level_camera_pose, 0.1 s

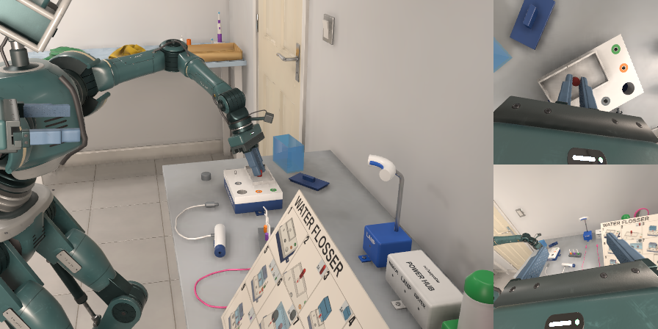R -298 288 841, 91 13 40, 40 4 -91, 110. L 25 628 1398, 35 92 -18, -48 1 -88, 14. Base. Camera 696, -1 40 92, 100 1 0
R425572460591513540540504409110 L506657600535592482452501412014 B500500500

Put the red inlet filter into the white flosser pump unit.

R426572460591513540540504409110 L506660600534592482452501412010
